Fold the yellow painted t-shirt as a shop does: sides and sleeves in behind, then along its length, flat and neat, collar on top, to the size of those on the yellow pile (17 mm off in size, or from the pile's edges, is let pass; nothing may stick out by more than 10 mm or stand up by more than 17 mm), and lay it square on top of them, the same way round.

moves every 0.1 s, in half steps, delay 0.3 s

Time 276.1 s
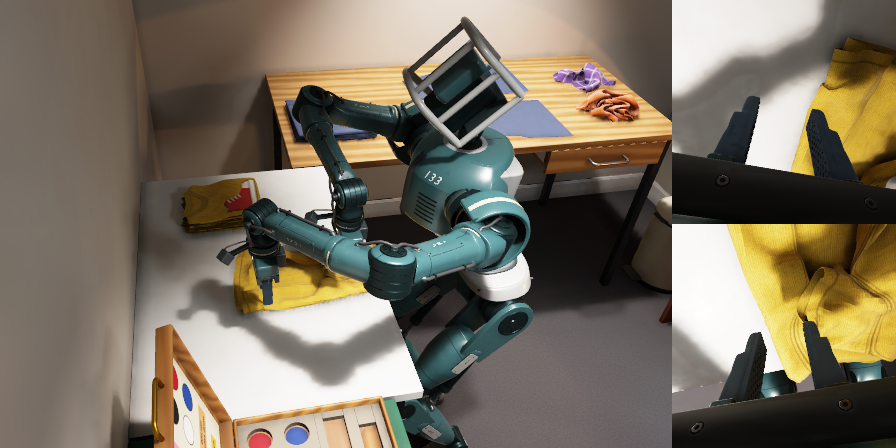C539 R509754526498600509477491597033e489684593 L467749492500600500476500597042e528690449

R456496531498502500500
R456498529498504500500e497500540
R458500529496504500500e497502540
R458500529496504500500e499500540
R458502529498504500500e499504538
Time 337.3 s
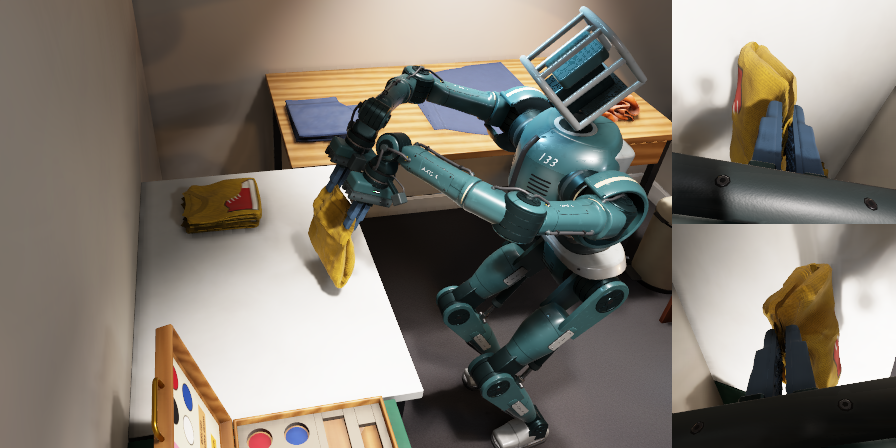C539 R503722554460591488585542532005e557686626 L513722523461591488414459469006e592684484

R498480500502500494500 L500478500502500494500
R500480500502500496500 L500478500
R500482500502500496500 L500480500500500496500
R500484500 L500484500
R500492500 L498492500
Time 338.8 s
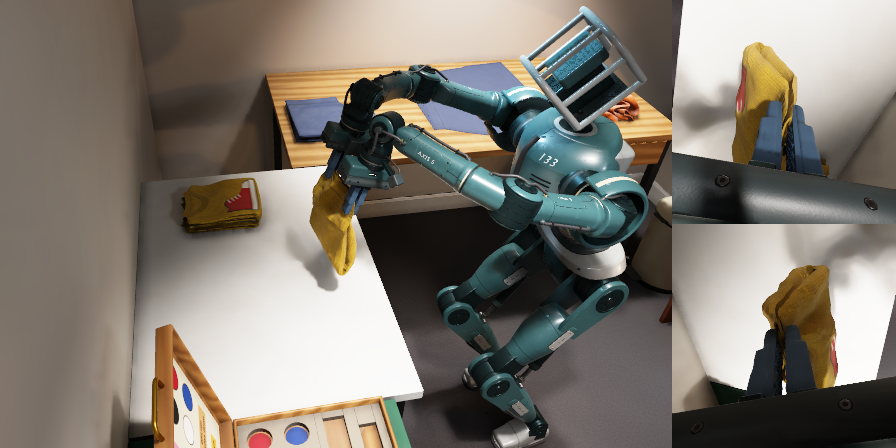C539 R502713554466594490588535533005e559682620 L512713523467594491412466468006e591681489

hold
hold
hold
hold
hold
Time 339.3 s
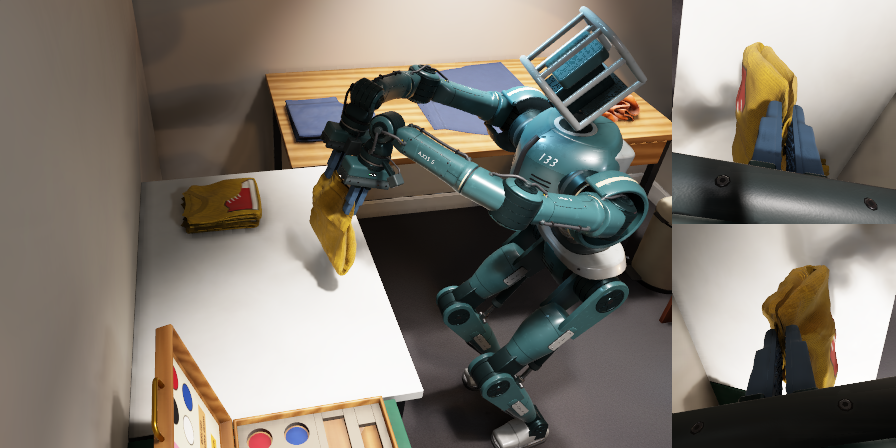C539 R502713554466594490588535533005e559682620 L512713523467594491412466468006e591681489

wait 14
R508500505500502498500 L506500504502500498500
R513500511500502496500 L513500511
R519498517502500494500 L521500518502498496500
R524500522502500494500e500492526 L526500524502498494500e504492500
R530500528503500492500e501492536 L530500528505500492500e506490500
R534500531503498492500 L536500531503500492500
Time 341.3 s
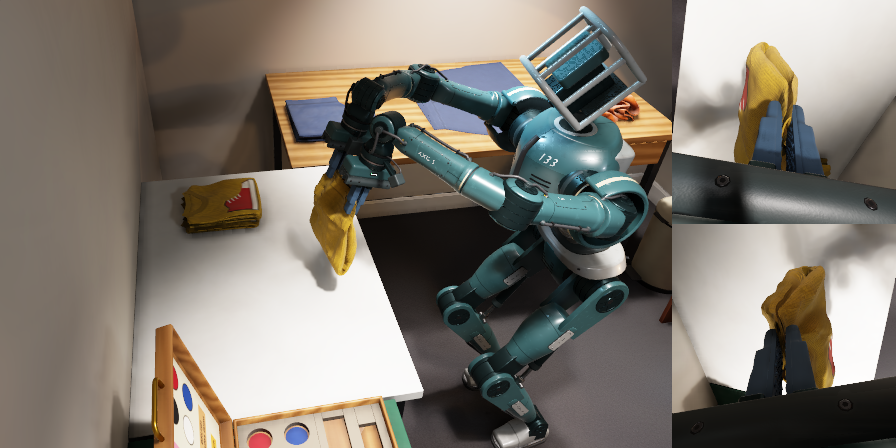C539 R504713555468594491588533532005e559682622 L514713524468594491411467467006e592681489

R538500533503498490500 L540500533503498492500
R541502535505500490500 L541500535503498492500
R543502539505500490500 L543500539505500490500
R545502542505498490500 L547502542505500488500
R545500542503498488500 L549502544505498488500
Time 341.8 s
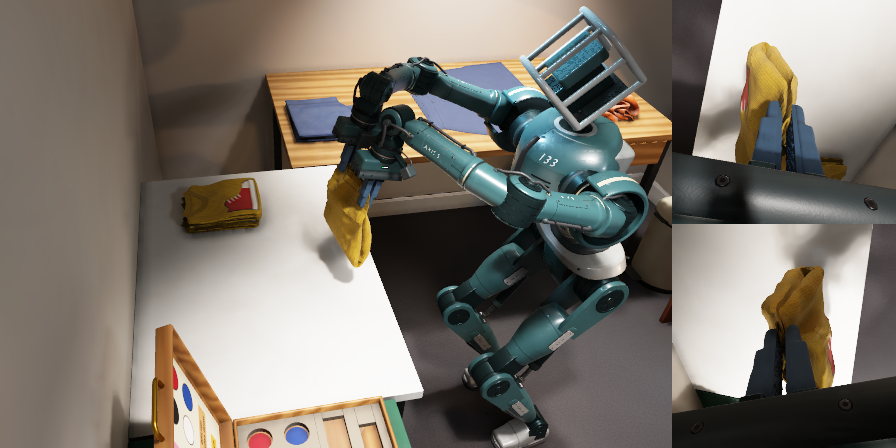C539 R512713563474596493590527534005e559681633 L523713532474596494410473465006e592679489

R547500542503498488500e507496543 L549502544505498490500e499492508
R547502544505500488500 L549500544505500490500e501490508
R547502544505500490500 L549502544503500488500
R547502542505498490500 L547502542503498488500
R545502540505498488500 L547500542505498490500
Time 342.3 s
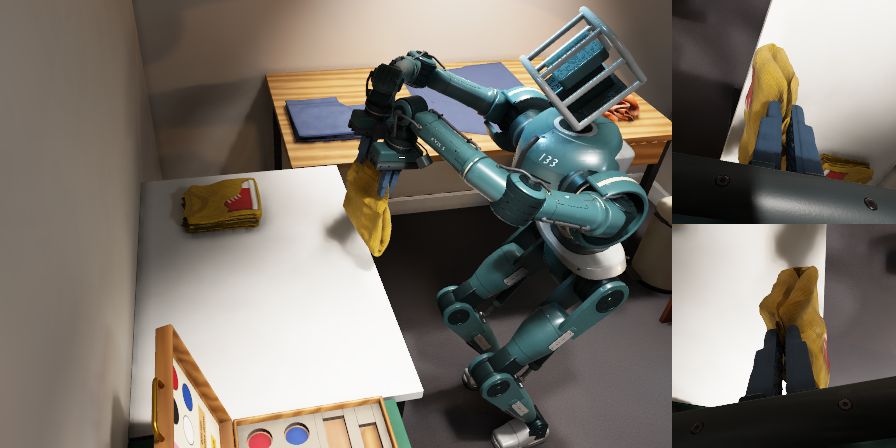C539 R525713574483598496592518536005e560681645 L536714543482598497408483464006e592677490

R543502539505500488500e515490537 L545500540505498490500
R541500537505500490500e519482538 L543502537505500490500
R537500535503498492500e518488533 L539502535505500492500
R536502531503498492500 L538500533503500492500
R530502526503500492500 L532500528503498492500
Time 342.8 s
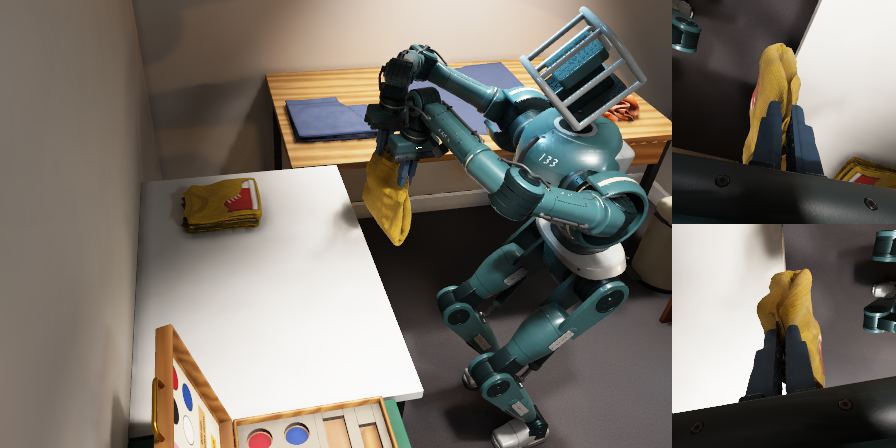C539 R537714585491600500593508537005e564680655 L548714555492600500408492462006e591677493

R526500524503500492500 L526500524502498494500
R521500520502500494500e509496517 L521500520502500494500
R515500513502500496500e511490515 L517500515
R510500507
R504500502 L504500502
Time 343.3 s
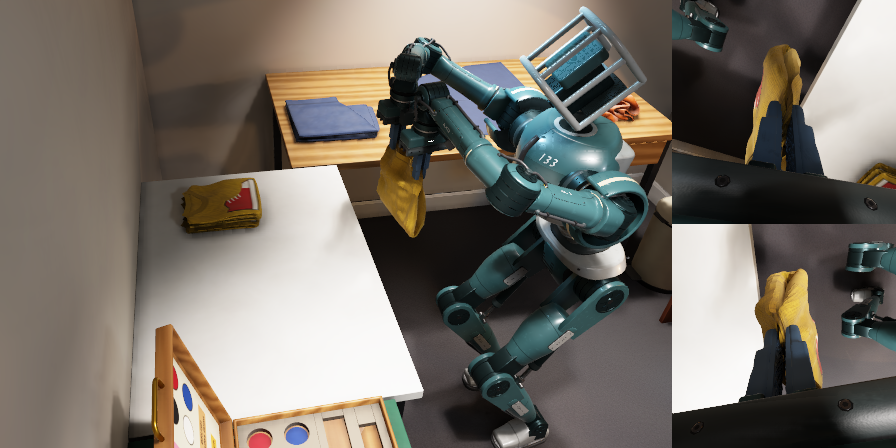C539 R545714593498600502593501538005e567679662 L557714562497600503408499462006e591676496

L500500500
hold
hold
hold
B502499499
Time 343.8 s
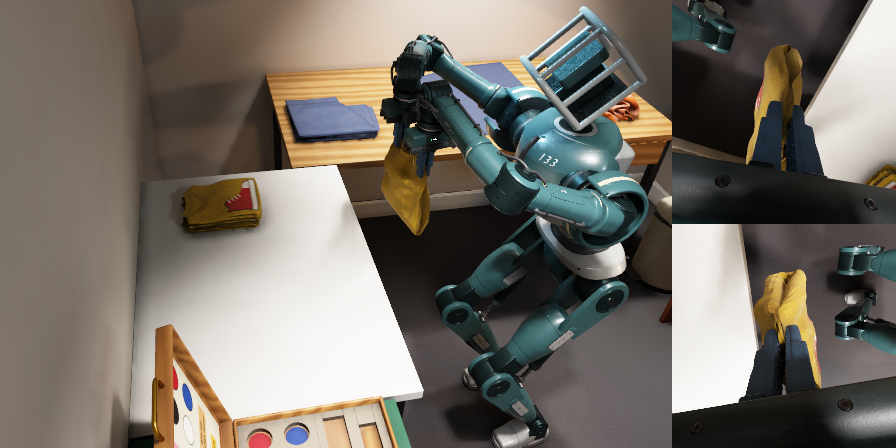C539 R547714594499600503593500537005e568679663 L559714564499600503408500462006e590676496

B508498497
B518495495
B529492492
B539489488
B548487485
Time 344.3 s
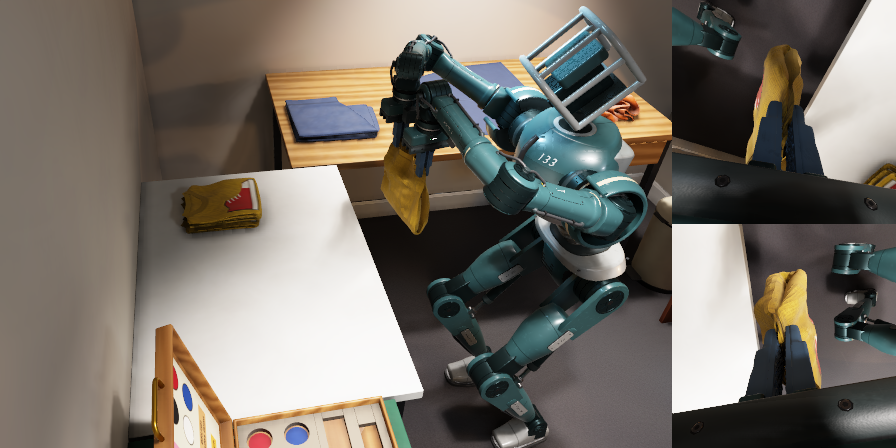C539 R545714595499600503593500537005e565679663 L557714564498600503407500462006e586676497

B554485483
B559483482
B563481481
B565481480
B566481480
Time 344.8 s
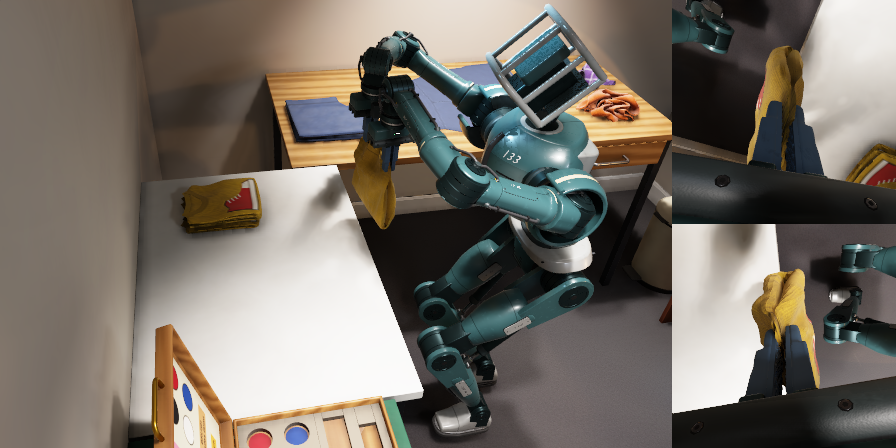C539 R521714602499600503595500532005e543679670 L531714571499600503406500467006e555676503

B565481480
B561482481
B557484482
B551486484
B543488487
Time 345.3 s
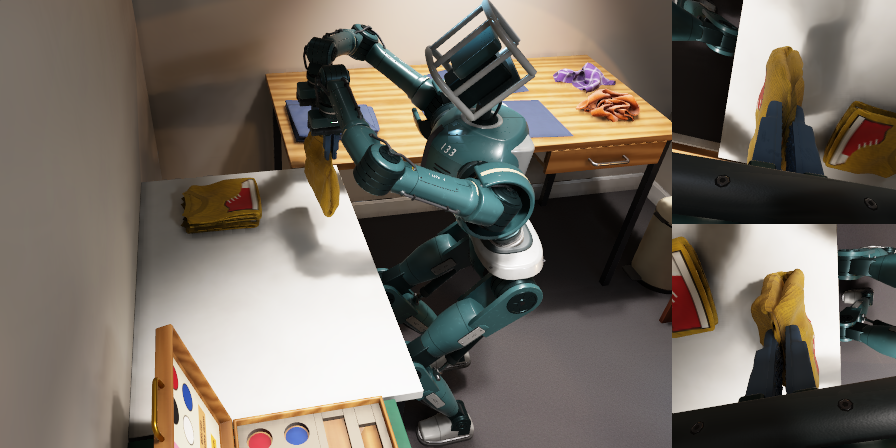C539 R487714615499600503597500525005e514679681 L495714583499600503403500474006e514676513

B535490489
B525493492
B515496495
hold
hold
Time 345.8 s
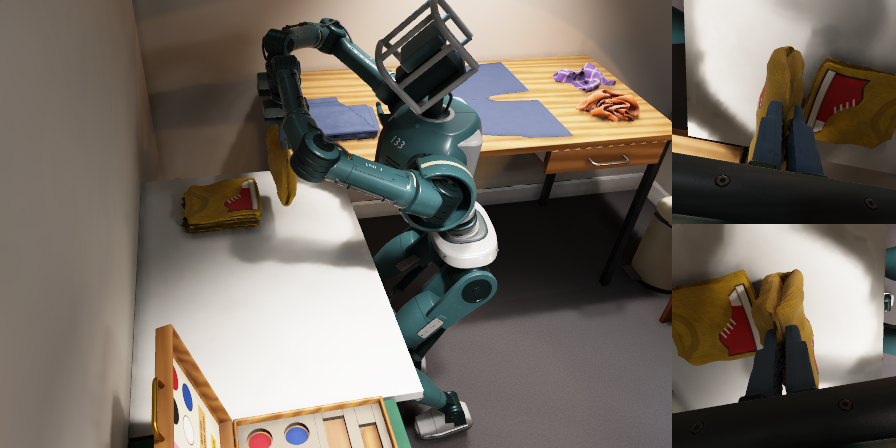C539 R464714625500600503598500520005e496679689 L471714593499600503402500479006e488676521

hold
hold
hold
hold
hold
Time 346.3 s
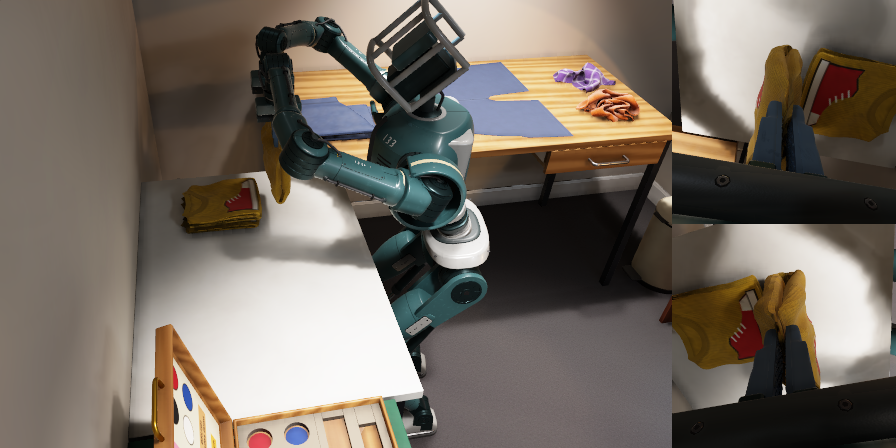C539 R463714626499600503598500520005e495679689 L469714594499600504402500480006e487676522

hold
hold
hold
hold
hold
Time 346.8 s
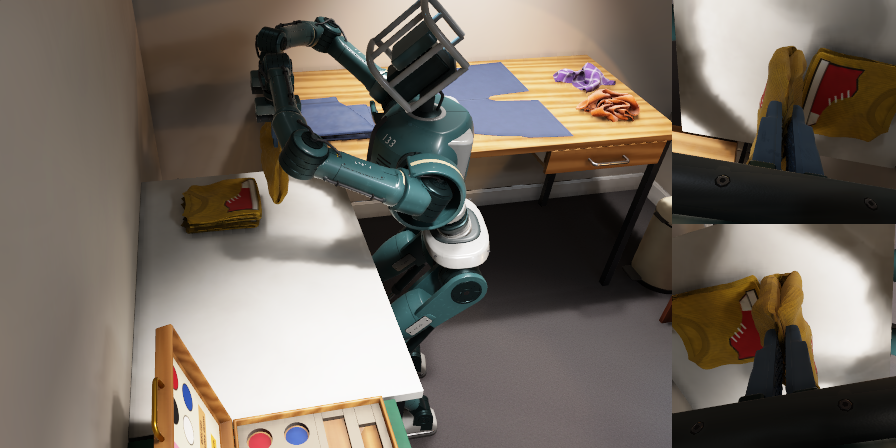C539 R462714626499600503598500520005e495679689 L468714594499600504402500480006e487676522

hold
hold
hold
hold
hold
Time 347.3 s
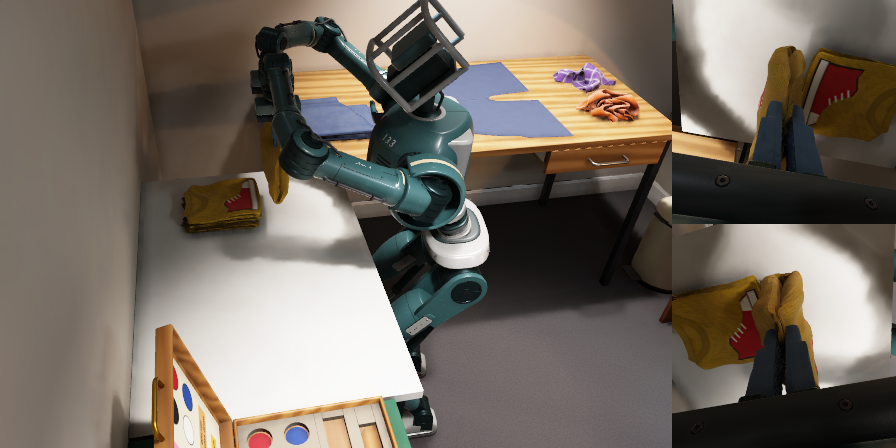C539 R462714626499600503598500520005e495679689 L468714594499600504402500480006e487676522

hold
R498506500 L500504500
R498510498500498500500 L498510500
R496514498 L496514498
R496516498 L496516498
